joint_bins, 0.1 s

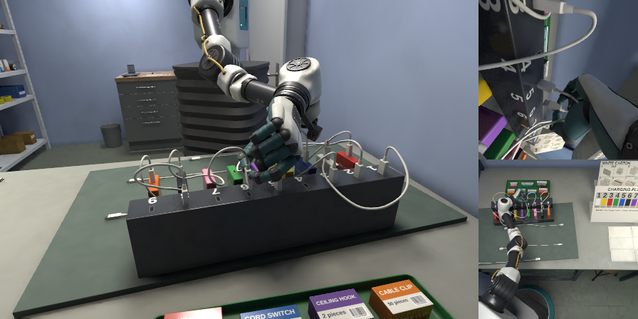R joints 30 40 46 -31 -67 14, 372 -757 160, -63 -59 -51, 70 -71 -5, 4, tips 17 33 107, 18 59 108, 6 46 62, -10 43 56, -22 42 51. Torso joints 437. Base. Camera 522 -1114 347, -37 84 -39, 92 39 -2

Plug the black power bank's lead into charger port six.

128 127 126 125 129 129 0 128 128 128 128 128 128 128 128 128 128 128 128 128 128 128 128 128 128 128
